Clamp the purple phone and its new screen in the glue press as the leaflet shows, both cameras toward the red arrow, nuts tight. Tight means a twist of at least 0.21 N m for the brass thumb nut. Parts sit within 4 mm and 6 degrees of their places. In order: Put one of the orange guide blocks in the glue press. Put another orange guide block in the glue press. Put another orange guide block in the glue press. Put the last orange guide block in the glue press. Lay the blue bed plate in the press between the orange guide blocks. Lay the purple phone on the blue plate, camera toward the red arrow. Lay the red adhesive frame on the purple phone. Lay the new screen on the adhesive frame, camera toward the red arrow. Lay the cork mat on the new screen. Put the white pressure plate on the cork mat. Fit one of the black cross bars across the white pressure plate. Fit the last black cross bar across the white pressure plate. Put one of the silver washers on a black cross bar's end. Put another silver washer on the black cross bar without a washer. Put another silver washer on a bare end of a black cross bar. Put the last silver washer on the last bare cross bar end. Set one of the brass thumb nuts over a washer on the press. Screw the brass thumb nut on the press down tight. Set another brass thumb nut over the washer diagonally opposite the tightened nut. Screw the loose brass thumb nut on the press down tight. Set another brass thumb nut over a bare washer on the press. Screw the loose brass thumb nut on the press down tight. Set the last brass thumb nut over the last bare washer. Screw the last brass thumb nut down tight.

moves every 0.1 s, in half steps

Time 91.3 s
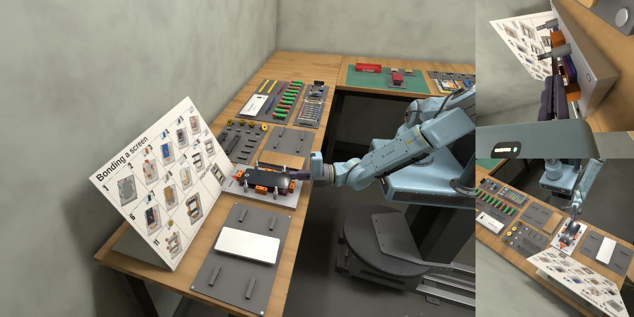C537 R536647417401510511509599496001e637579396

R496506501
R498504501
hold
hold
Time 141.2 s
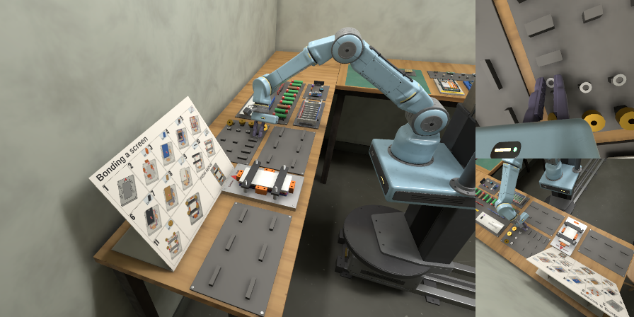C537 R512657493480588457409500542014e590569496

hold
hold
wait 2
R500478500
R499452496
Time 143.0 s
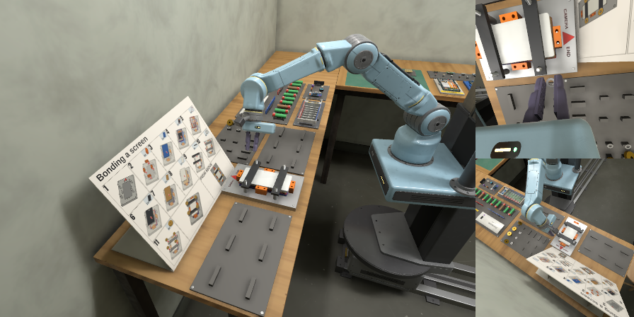C537 R504637437488588455403500526014e589569467

R486500398500490500500
R484502399500490502500
R486508408500492500500
R489512421500494500500
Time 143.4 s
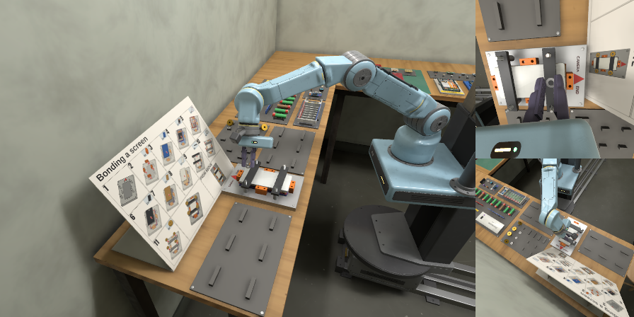C537 R501637418491588454402500520014e585579455

R493514453
R498510485498498501500
hold
R500502502500500500500
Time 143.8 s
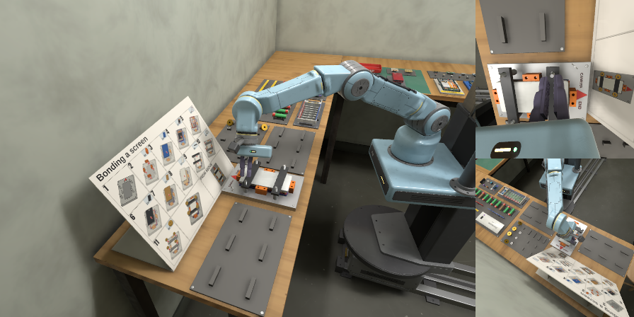C537 R500640409492588453401500517009e583583453

hold
hold
R500500500
hold
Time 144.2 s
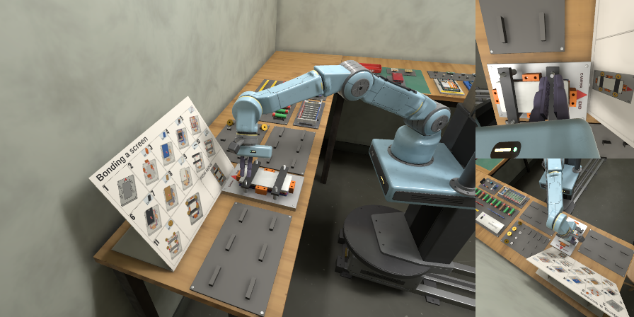C537 R500640409492588453402500517009e583583452

hold
hold
R497490503509474515514
R494484509518446529500
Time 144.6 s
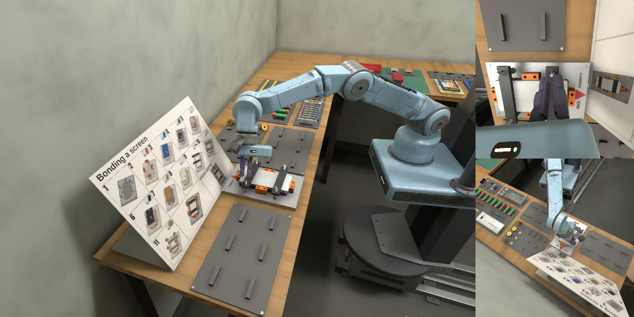C537 R500640410491588454401498515009e583583452

R491488510519430538500
R489498512523424541500
R489500510525420541500
R489500510525420539500
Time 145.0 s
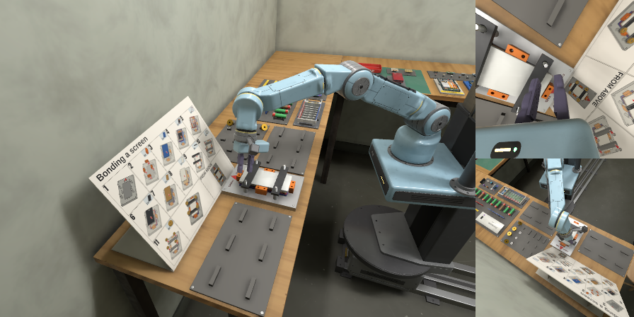C537 R497638412486592464417470452023e583583453

R489500512526420537500
R491502510528418536500
R491500510531418534500
R489500510531420532500
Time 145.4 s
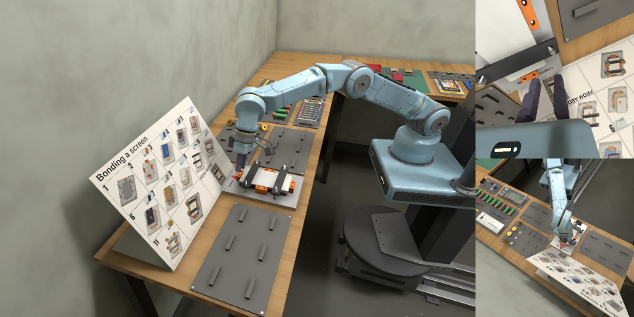C537 R495638415479594474472469409023e583582453

R489500510532420529500
R491500510535418527500
R491500512537418526500
R489500512538418522500
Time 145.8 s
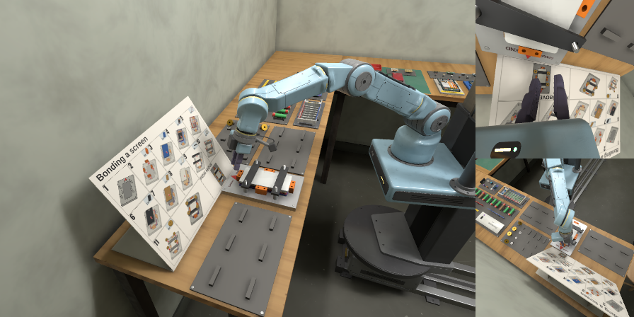C537 R493638417472595484536494407023e584581453

R489502510538418520500
R489502510541418518500
R491500512541418516500
R489502510542420513500
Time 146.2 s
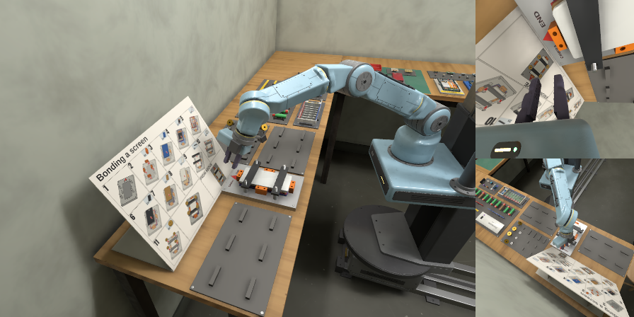C537 R491638419466594493582526449023e584581453

R489504512545420511500
R489506510547420510500
R491506510548422506500
R491510510549422504500
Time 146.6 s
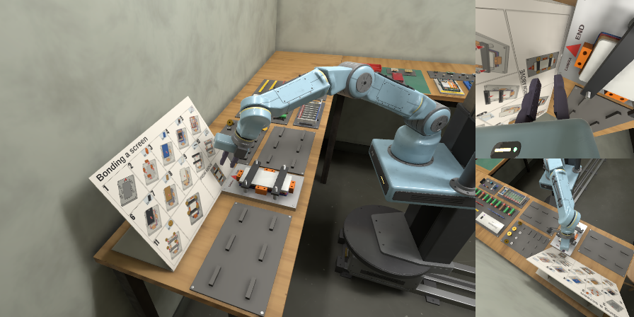C537 R488640422461592504591538516023e583582452

R489512510549420502500
R489512512549422500500
R489514512552424498500
R491518510552426498500
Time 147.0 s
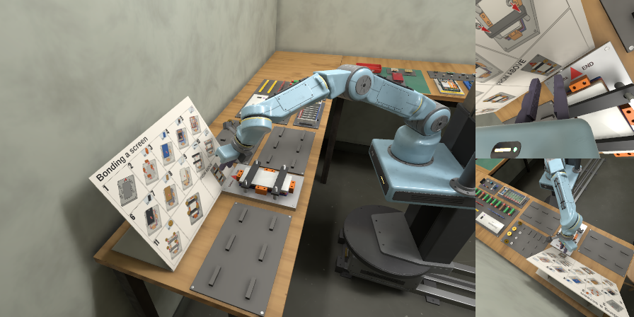C537 R486642424456589512568524570023e583584451

R492530506542442498500
R495540505529460499500
R497534503515478499500
R500518502
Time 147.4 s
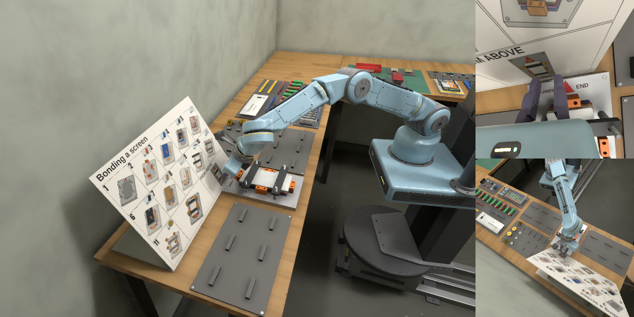C537 R485650426450585518534499594023e582586450

hold
R500504500
hold
hold
hold
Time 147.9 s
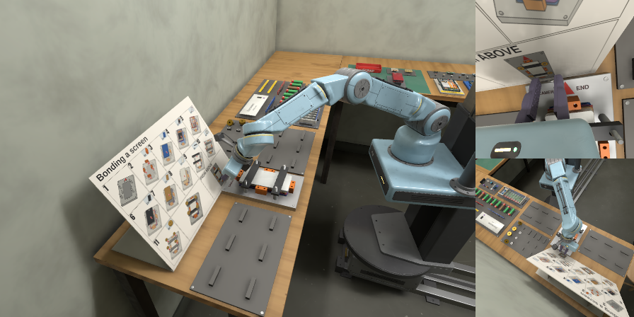C537 R485651426450585518534500594023e582586450

R502504509498502500485
R506508518
R506508518
R505508512
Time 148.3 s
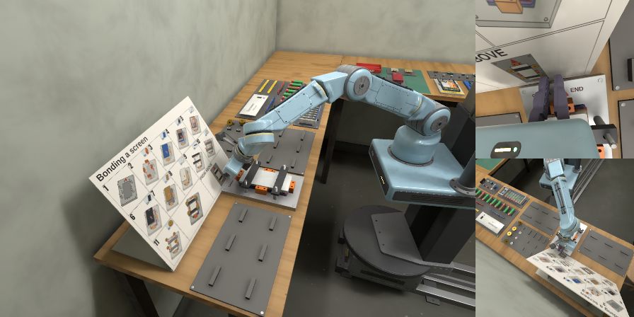C537 R486652428451585518534500594005e582584452

R502512507
R499512504
hold
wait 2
R500504500
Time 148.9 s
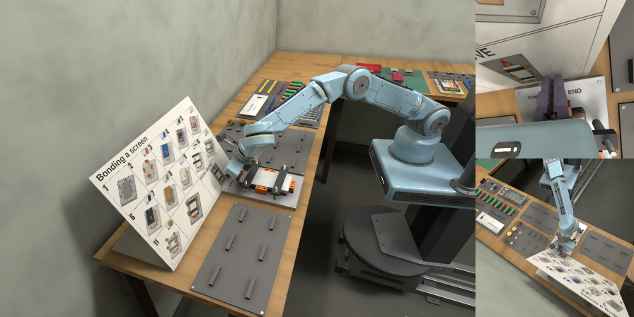C537 R486654429450585518534500594005e582584453

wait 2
R498504501
hold
R500506502
hold
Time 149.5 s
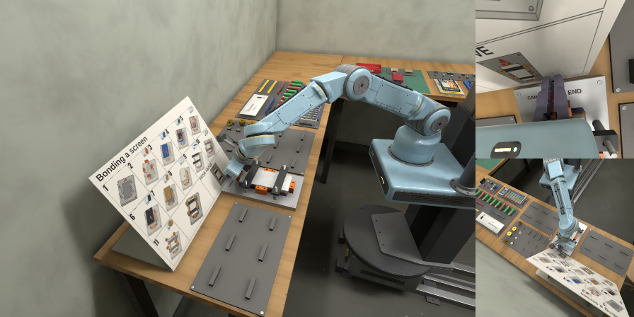C537 R486654429450585518534501594005e582584453

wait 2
R498504501
R493502502
R491502504
R491502504
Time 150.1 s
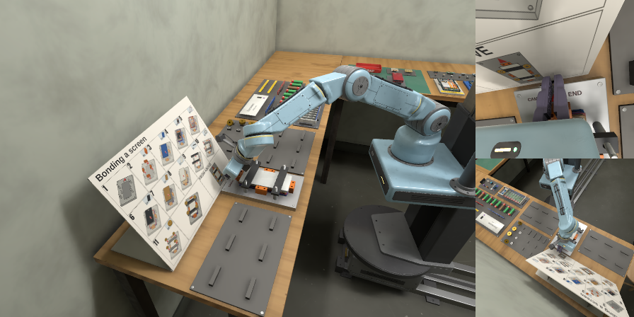C537 R485654430450585518534500594005e582585453

R491502504
R489500503
R489500503
R489502503
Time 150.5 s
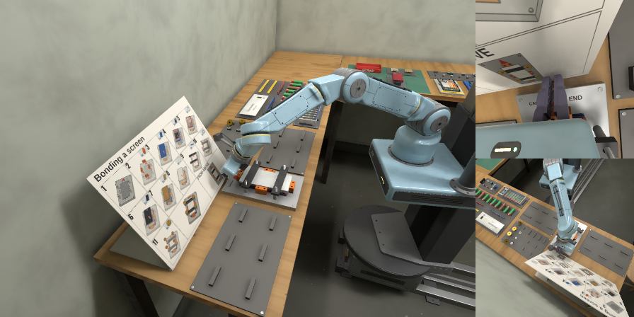C537 R483654430451585518534500594005e581587453

R489502503
R489502503
R489502503
R489502503
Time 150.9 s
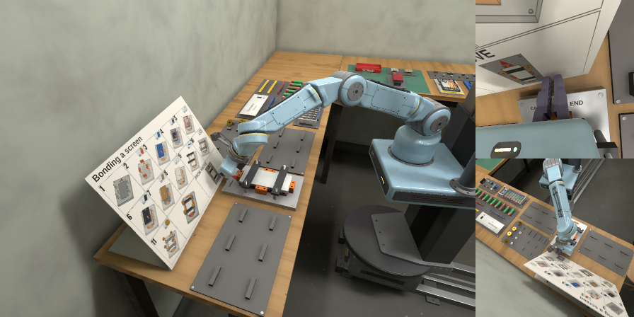C537 R481654431450585518534501594005e580590453

R491502504
hold
hold
hold
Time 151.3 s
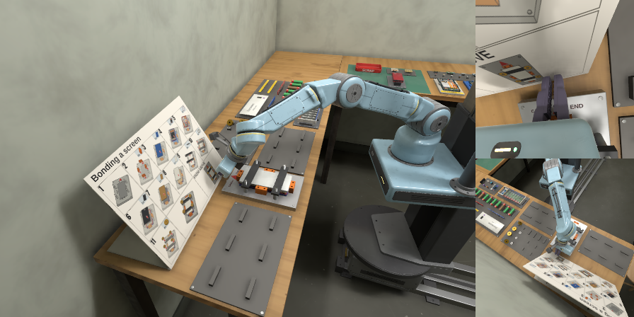C537 R480654432451585518534500594005e579591453

R507500487499500496500
R516496477499500489500
R521496474497500489500
R520500478496500491500
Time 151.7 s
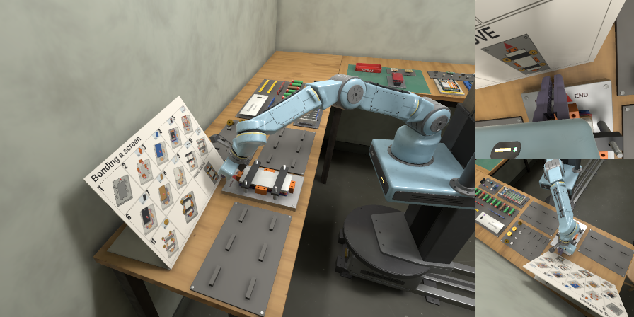C537 R483654427456589516535500594005e579591452

R512504486498500493500
R506506493
R502506499
hold
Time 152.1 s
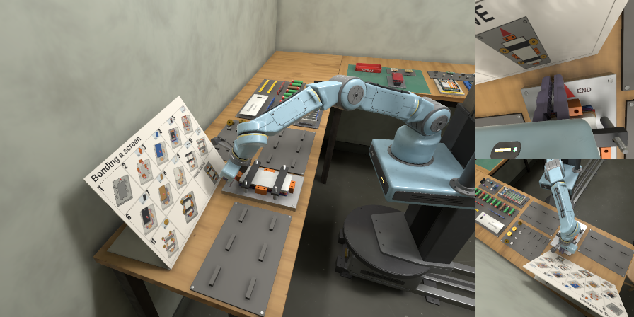C537 R485655426458590515534500594005e579592451

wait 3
R500502500
R500504500
R500506500
R500508500
hold
R498506501
